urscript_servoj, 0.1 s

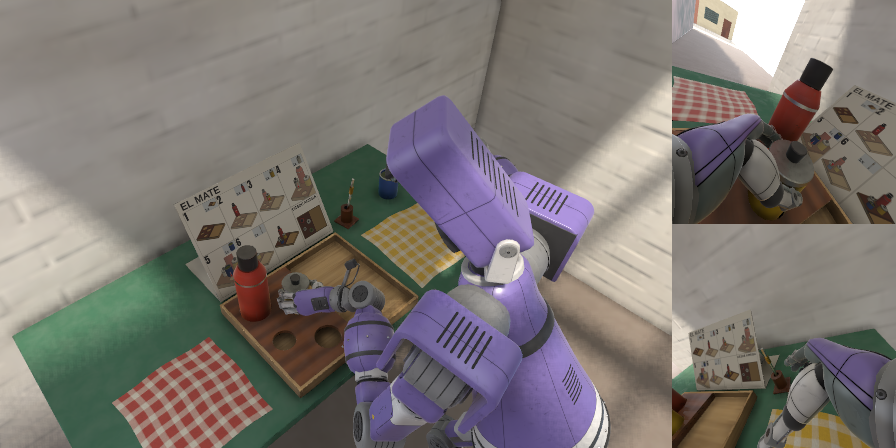R joints 26 48 28 74 96 -74 0, 469 -461 173, 19 79 -58, 97 -24 0, 96, tips 15 -13 123, 21 106 124, 4 106 126, -12 106 122. L joints 35 5 -49 103 -45 -78 135, 526 -4 101, 77 -38 -52, -43 -90 1, 65, tips 14 -9 124, 20 -89 125, 4 -89 125, -13 -87 122. Torso joints 465. Base. Camera -73 646 1154, 43 -59 -68, -81 -59 0
servoj([0.4543, 0.8361, 0.4924, 1.2858, 1.6743, -1.2998, 0.0009]) # right
rq_move(0) # right
set_thumb([0.015, -0.013, 0.123]) # right
set_index([0.021, 0.106, 0.124]) # right
set_middle([0.004, 0.106, 0.126]) # right
set_ring([-0.012, 0.106, 0.122]) # right
servoj([0.6157, 0.0882, -0.8601, 1.7895, -0.7909, -1.3630, 2.3606]) # left
rq_move(83) # left
set_thumb([0.014, -0.009, 0.124]) # left
set_index([0.020, -0.089, 0.125]) # left
set_middle([0.004, -0.089, 0.125]) # left
set_ring([-0.013, -0.087, 0.122]) # left
set_torso([0.465])
set_base([0.000, 0.000, 0.0000])

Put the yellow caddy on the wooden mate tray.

set_thumb([0.015, -0.012, 0.123]) # right
set_middle([0.004, 0.106, 0.125]) # right
servoj([0.6143, 0.0855, -0.8572, 1.7908, -0.7851, -1.3647, 2.3576]) # left
rq_move(123) # left
set_thumb([0.016, -0.034, 0.120]) # left
set_index([0.020, -0.075, 0.124]) # left
set_middle([0.005, -0.080, 0.124]) # left
set_ring([-0.013, -0.083, 0.122]) # left
set_base([0.000, 0.000, -0.0001])
